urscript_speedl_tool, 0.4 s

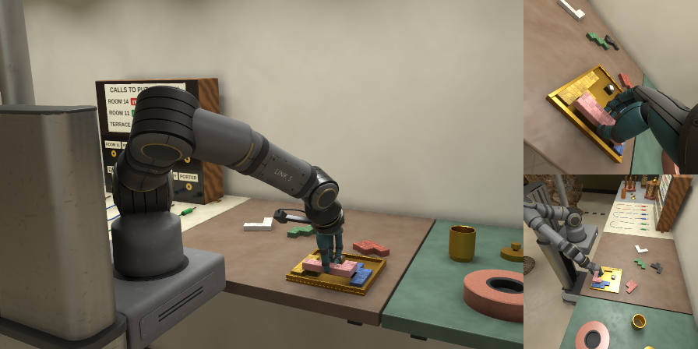R 130 396 935, 1 100 0, 46 0 89, 20, tips 13 22 104, 20 55 105, 6 55 105. Base. Camera 1302, -1 21 98, 100 3 0

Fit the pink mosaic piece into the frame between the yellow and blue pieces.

speedl(in_tool([0.002, -0.001, 0.017, 0.00, 0.00, 0.01]), a=5)
rq_move(240)
set_thumb([0.000, 0.000, 0.000])
set_index([0.000, 0.000, 0.000])
set_middle([0.000, 0.000, 0.000])
set_base([0.000, 0.000, 0.000])
